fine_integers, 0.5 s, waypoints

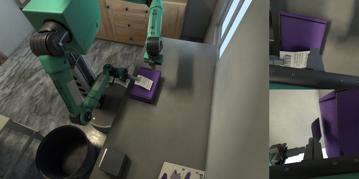R 399 -86 942, 99 -13 -10, -10 2 -100, 0. L 506 -21 996, 4 0 -100, 99 -13 4, 0. Base. Camera 595 -663 1812, -19 49 -85, 97 22 -9
39885,-8590,94216,-12058,13873,-12528,11,50573,-2123,99585,23396,20548,407,0,0,0,0

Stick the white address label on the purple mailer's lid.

39863,-8667,91169,-12715,14700,-11908,6,49877,-8970,93108,23385,20540,416,0,-2,-2,-2
